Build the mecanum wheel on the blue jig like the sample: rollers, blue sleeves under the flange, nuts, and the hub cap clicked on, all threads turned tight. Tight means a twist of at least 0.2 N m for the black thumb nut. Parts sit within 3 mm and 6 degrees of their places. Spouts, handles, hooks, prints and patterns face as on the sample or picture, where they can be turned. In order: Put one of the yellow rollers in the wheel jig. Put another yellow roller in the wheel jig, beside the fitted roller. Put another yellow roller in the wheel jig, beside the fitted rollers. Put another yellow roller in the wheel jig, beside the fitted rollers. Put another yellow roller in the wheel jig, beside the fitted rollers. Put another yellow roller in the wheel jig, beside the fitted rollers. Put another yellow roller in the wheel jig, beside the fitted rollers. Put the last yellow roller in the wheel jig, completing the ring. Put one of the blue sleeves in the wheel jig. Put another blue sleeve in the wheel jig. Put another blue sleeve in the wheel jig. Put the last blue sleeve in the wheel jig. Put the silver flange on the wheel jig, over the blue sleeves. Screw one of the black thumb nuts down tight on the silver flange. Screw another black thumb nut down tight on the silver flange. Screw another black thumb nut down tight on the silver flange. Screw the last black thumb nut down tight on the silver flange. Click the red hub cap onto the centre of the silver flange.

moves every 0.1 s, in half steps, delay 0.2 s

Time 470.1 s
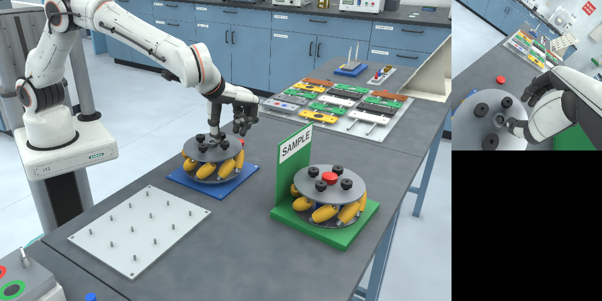C529 R502624493505599509563490577047t540536676i534604678m509604677r486557594l469555585e399543516

R496492522500490496500t471503496
R504488526t475503496
R520492525498492498500t480505496
R533500520498492498500t483505497
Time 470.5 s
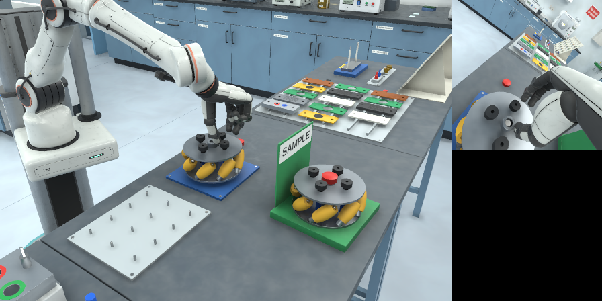C529 R498624497505599509560490579051t520532676i534604678m509604677r486557594l469555585e396539518

R540506499500492498500t485503497
R531508482500492500500t504495502
R520504475500494498500t516493503
R512498475500496498500t517494503
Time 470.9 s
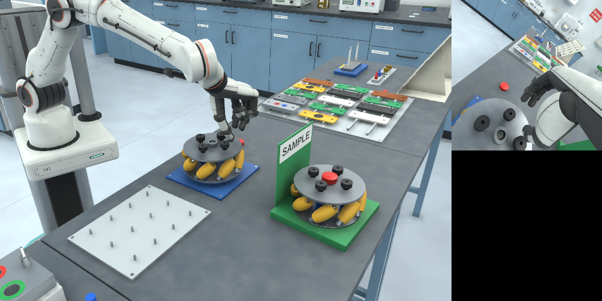C529 R504624500505599509557490581046t502536673i534604678m509604677r486557594l469555585e400542518

R500498476500496498500t510496501
R490500475500496500500t508495501
R478500477500496500500t506493501
R471500486t507492502
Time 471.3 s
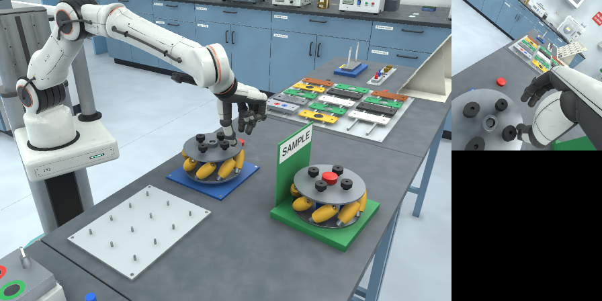C529 R508625495505599509554490584049t517534675i534604678m509604677r486557594l469555585e404548514

R464498500500498500500t508491502
R465500510500498500500t510495501
R477500512
R491498509t507504500
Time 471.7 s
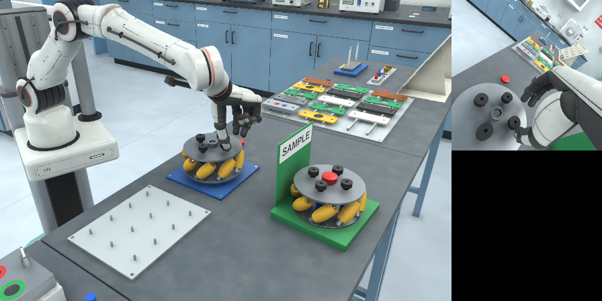C529 R503625492506599509551490585059t517524677i534604678m509604677r486557594l469555585e402547513

Rt503506500
Rt501508500
R496496504t499509499
R489494513t498510499
